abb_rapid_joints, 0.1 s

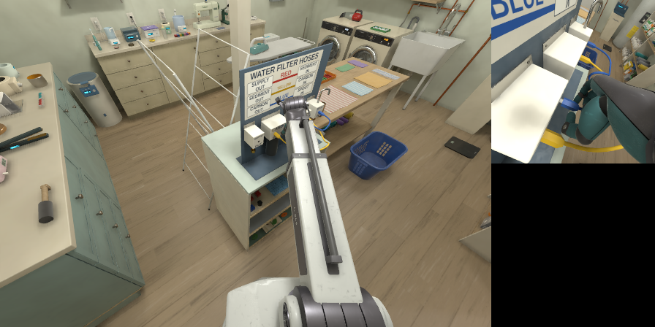R joints 0 100 114 -15 -74 65, 732 -26 1099, 14 31 -94, 52 -83 -19, 5, tips 18 31 104, 18 66 105, 6 35 83, -9 31 78, -18 32 69. Torso joints 704. Base. Head 0 49. Camera 32 171 1682, 66 0 -75, 0 -100 0
MoveAbsJ [0.3,99.8,113.6,-15.2,-74.4,65.1], vmax, fine, tool0;
g_MoveTo 4.7;
Set_thumb [17.7,31.1,104.2];
Set_index [17.9,66.3,105.5];
Set_middle [6.4,35.4,82.7];
Set_ring [-8.9,31.4,78.0];
Set_little [-18.2,32.1,69.4];
Set_torso [704.4];
Set_base [0.0,0.0,0.0];
Set_head [0.0,48.7];

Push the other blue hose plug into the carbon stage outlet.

MoveAbsJ [1.0,99.5,109.5,-14.1,-73.3,63.1], vmax, fine, tool0;
g_MoveTo 6.9;
Set_thumb [17.7,29.1,103.8];
Set_index [17.1,66.2,104.5];
Set_middle [6.3,36.2,84.8];
Set_ring [-9.1,31.0,77.4];
Set_little [-18.0,32.8,70.8];
Set_base [0.1,0.0,0.0];
Set_head [0.0,48.6];
